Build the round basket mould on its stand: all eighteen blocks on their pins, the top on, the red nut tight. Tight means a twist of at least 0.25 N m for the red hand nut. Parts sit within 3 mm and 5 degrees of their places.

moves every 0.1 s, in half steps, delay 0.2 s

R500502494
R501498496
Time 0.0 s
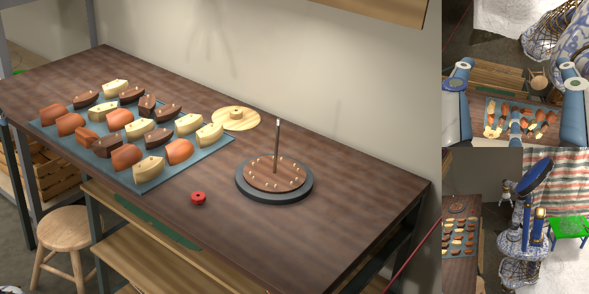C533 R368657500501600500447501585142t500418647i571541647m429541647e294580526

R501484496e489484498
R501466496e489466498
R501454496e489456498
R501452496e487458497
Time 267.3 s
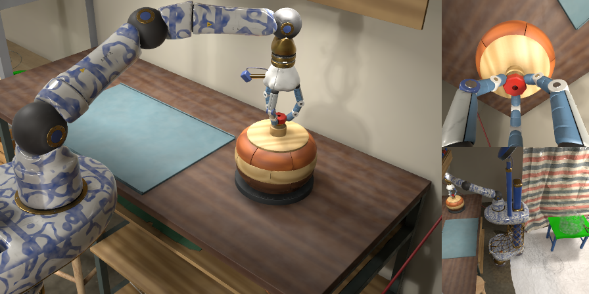C533 R540675560501600501558499582034t500475646i521512646m479513646e456614552

R497500495500614500500m516486491e513530501
R495500496500616500500
R495500496500616500500
R494500495501616498500e516524500
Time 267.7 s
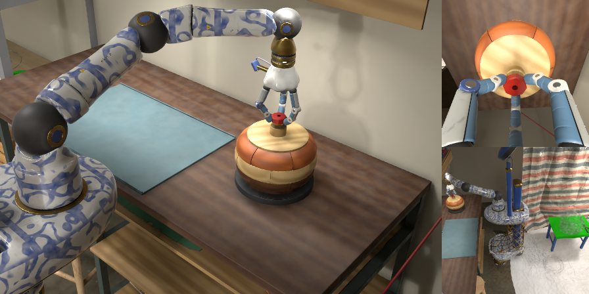C533 R540675560501600500599499514034t500475646i521512646m478513646e456618554

R494500495501616498500e514528502
R495500496500616500500e518528497
R495500496500616500500
R495500496500616500500
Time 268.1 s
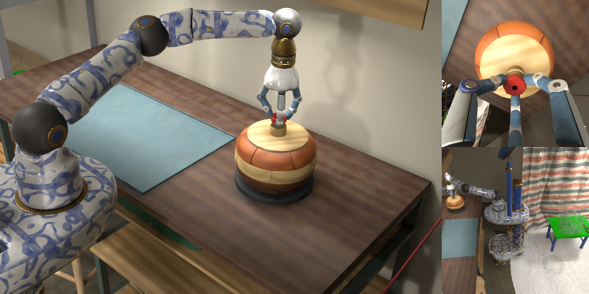C533 R540675560501600500577499436034t500475646i521512646m478513646e456620555

R494500498500616500500e514524496
R494500498500616500500
R494500498498616499500
R495500496498616499500e515522495
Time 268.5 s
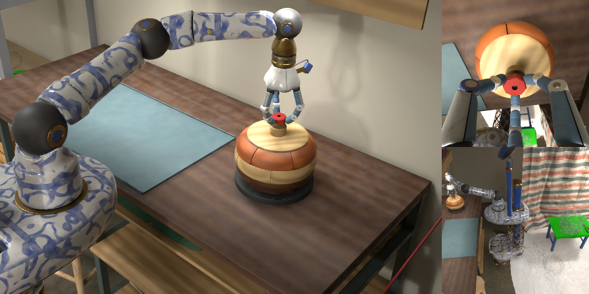C533 R540675560501600500504500400034t500475646i521512646m478513646e456622556

R494500498501616498500
R496500499501612498500e515522495
R497498497500596500500
R497500497500576500500
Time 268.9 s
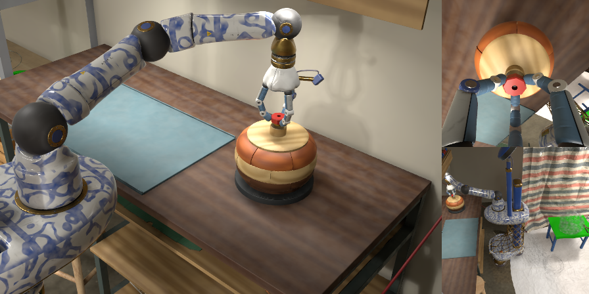C533 R540675560501600500430501429034t500474646i521512646m478513646e456624556

R497500497500546500500
R497498497500520500500
R497498497500506500500
Ri483490492m515486491
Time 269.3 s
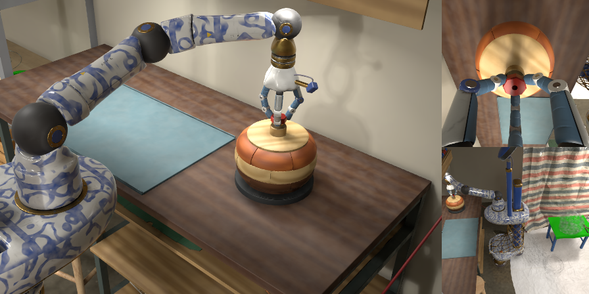C533 R539675560501600500406501467034t500474646i521512646m478513646e457625556

hold
hold
Rt500507497i491495496m508493496
R497500497500498500500t500501500i501500500m501500500
R497500497500494500500t500499500m500501500
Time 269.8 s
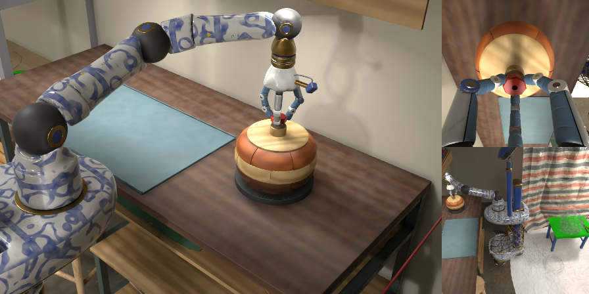C533 R539675560500600500405501469034t500474646i521512646m478512646e457625556

R497500497500488500500t500498500i501501500m499501500
R497500497500468500500t500498500i501501500m498501500e515514492
R497500497500442500500t500497500i502501500m498501500
R497502497500414500500t500495500i506502500m495503500
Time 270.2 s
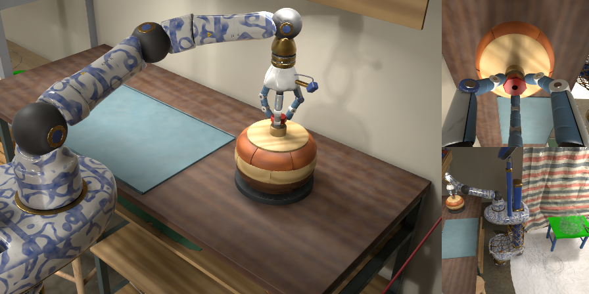C533 R540675560500600500406500465038t500473646i523514646m476514647e457625556

R497500497500396500500i506502500e512506489
R495500496500388500500
R497500497500384500500t500498500m498501500
R497500497500386500500e515504489
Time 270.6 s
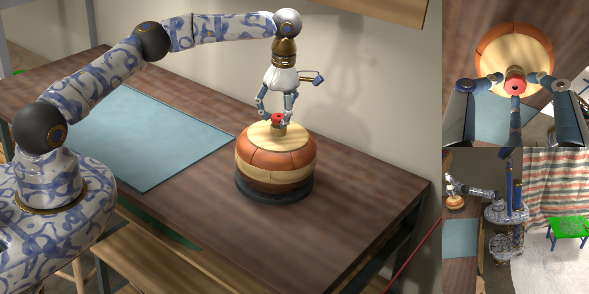C533 R540675560500600500438500421048t500468646i527516646m472516647e457624556

R497500497500384500500
R495502496500386500500
R495500496500386500500e514504491
R497498497500386500500
